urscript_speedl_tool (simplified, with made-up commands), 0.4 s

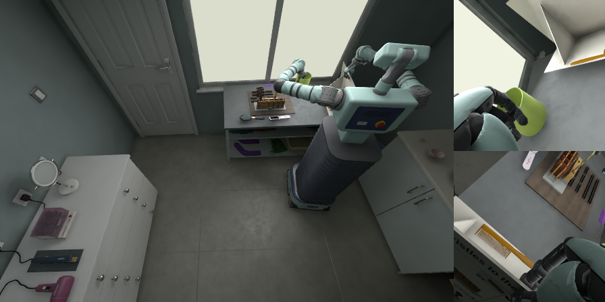R 940 943 1332, 45 89 -8, -87 46 15, 0, tips 13 32 104, 18 42 106, 4 44 104. L 578 981 1371, 0 100 0, -73 0 -69, 29, tips 13 -9 93, 13 -64 91, 5 -36 63. Base. Camera 1996, -3 82 57, 100 4 0

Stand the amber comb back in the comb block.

right: speedl(in_tool([0.043, 0.100, -0.053, -0.01, -0.04, -0.07]), a=5)
right: rq_move(255)
right: set_thumb([0.000, 0.000, 0.000])
right: set_index([0.000, 0.000, 0.000])
right: set_middle([0.000, 0.000, 0.000])
left: speedl(in_tool([0.002, -0.002, 0.004, 0.00, 0.00, 0.02]), a=5)
left: rq_move(203)
left: set_thumb([0.002, -0.013, 0.001])
left: set_index([0.002, 0.004, 0.000])
left: set_middle([0.000, 0.000, 0.000])
set_base([0.000, 0.000, 0.000])
